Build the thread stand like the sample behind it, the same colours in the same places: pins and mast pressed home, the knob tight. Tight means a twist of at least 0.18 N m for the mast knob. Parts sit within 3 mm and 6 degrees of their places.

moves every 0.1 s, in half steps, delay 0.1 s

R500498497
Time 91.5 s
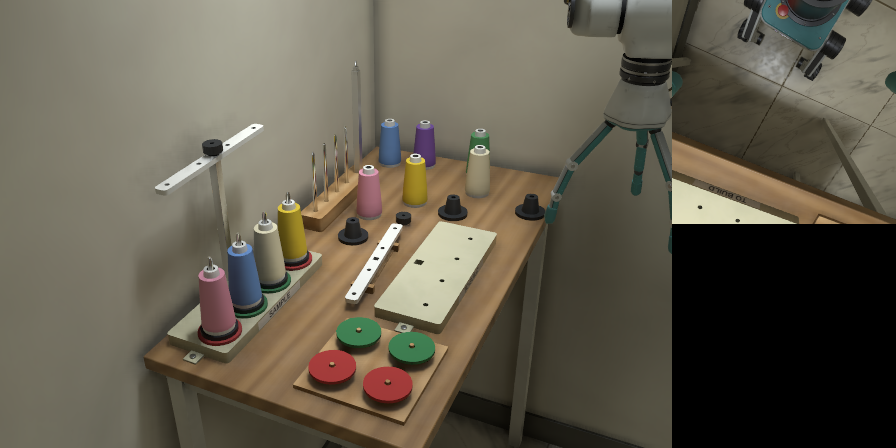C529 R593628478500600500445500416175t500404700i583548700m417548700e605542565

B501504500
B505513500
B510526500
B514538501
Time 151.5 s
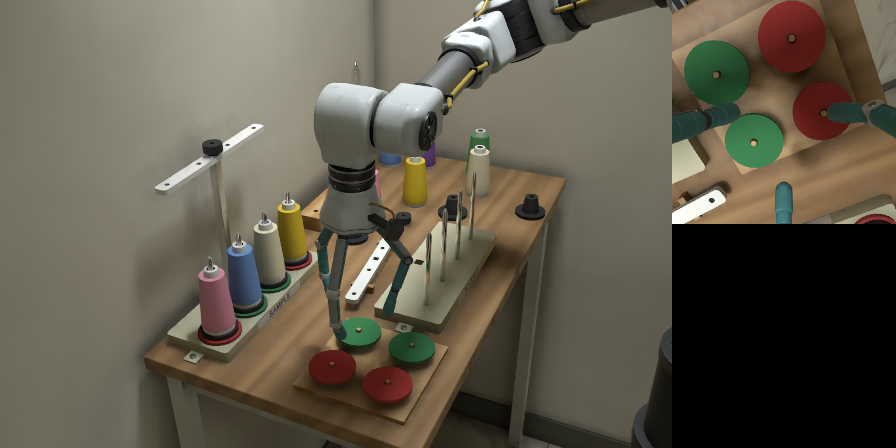C529 R494654455499600500401499483080t500453700i540523700m460523700e558571520

R462526462
hold
R494504492
hold
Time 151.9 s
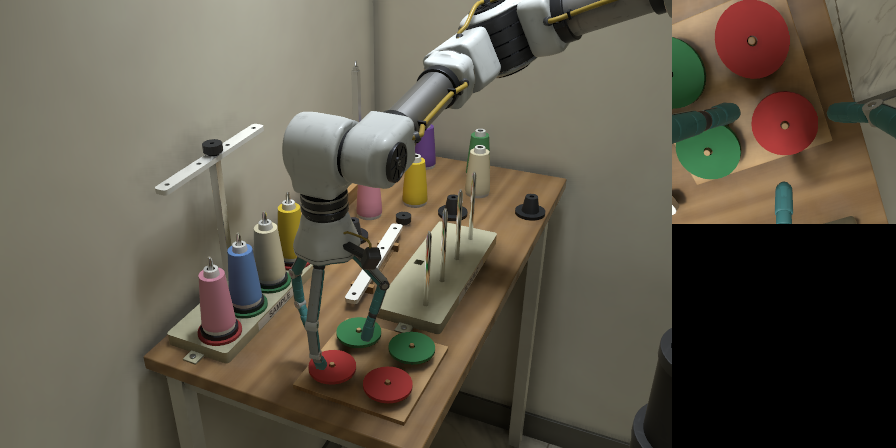C529 R490658450500600500402500479080t500453700i540523700m460523700e555572514

hold
R501498499500500500500
R501502499
R500518497
R499540499e501512490
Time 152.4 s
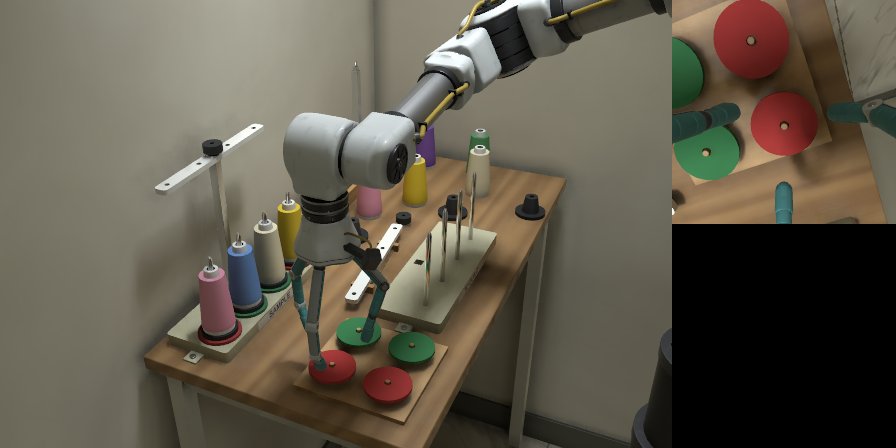C529 R490659451500600500402500479080t500453700i540523700m460523700e555573514

R499554499
R499558499t500503500i498499500m502499500
R500542497t500508500i493496500m507496500
R501524496t500512500i490494500m511494500
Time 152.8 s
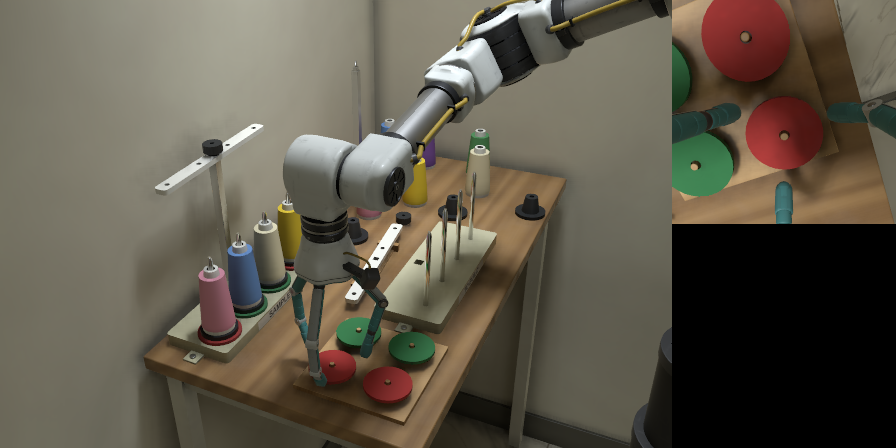C529 R489667451500600500402500479078t500455700i539523700m460523700e555575512

Rt500501500i499499500m501499500
R501502499t500505499i493496499m507496499
Rt500509498i489494498m511493498
Ri488493498m512493498
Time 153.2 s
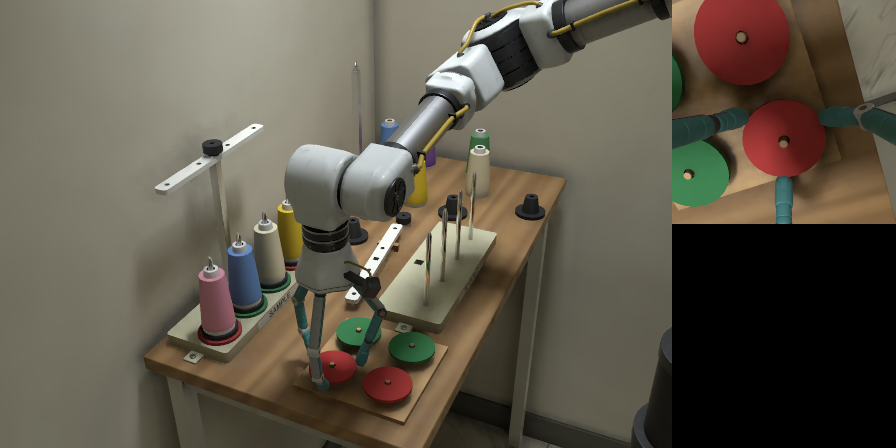C529 R489669451500600500402500479063t500462699i533519699m467519700e555577512

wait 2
R500490497
R500480497
R500460497
R504442501
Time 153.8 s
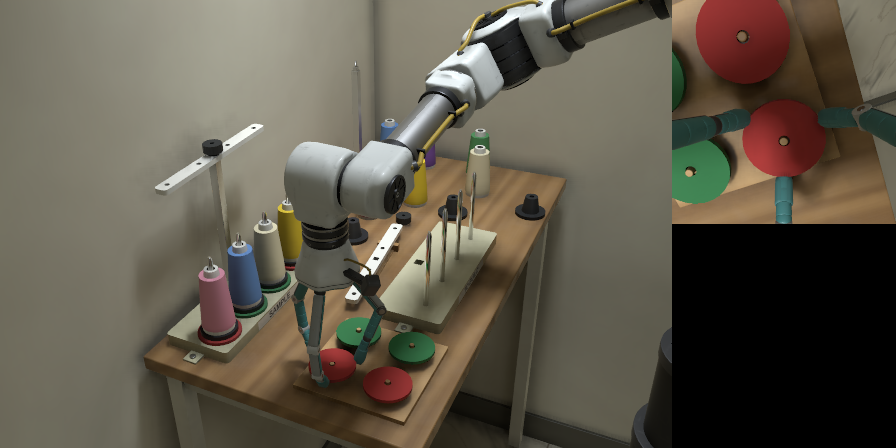C529 R489666451500600500402500479061t500463699i532518699m468519700e555576512

R516422521
R533408541
R549406567e540452583
R561410581e555448594
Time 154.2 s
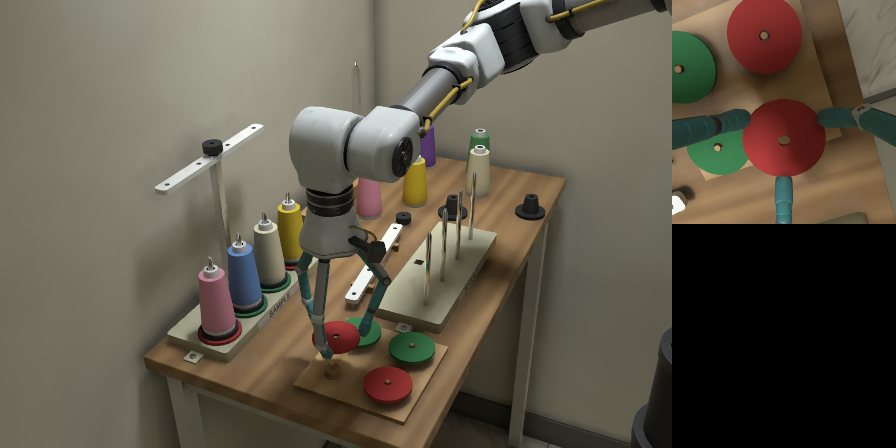C529 R492655454500600500402500479061t500463699i532518699m468519700e556572517

R567414589e564450595
R570418592e571448594
R570418595
R570420595
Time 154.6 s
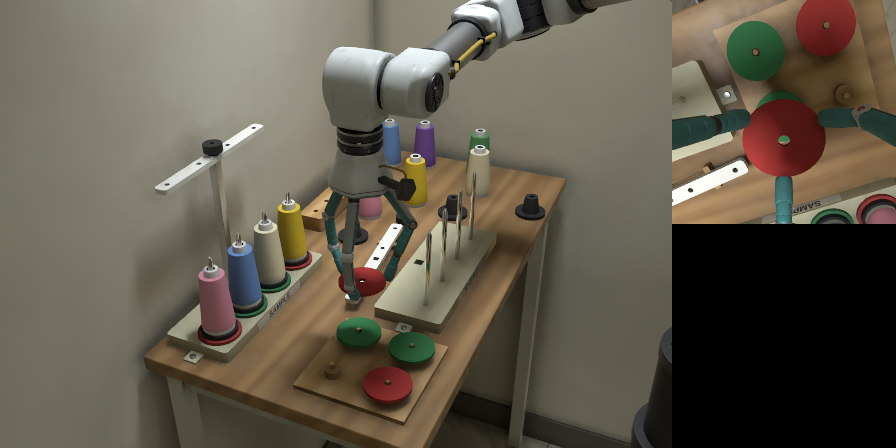C529 R504641471499600500402499479061t500463699i532518699m468519700e569562536

R570420595
R567428589
R555462570
R539498549
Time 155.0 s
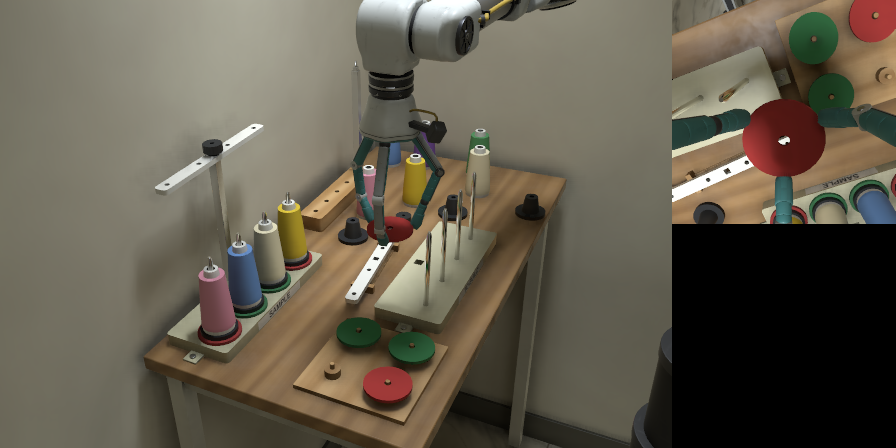C529 R514630486499600500402499479061t500463699i532518699m468519700e583555547

R521514525
hold
R504504501
hold
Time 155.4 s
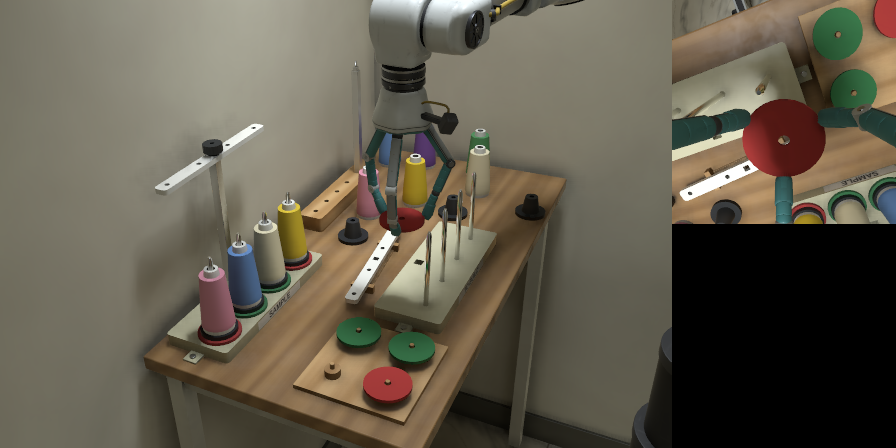C529 R517631489500600500402500478061t500463699i532518699m468519700e586556549

hold
hold
R518500492
R536500484
R552500480
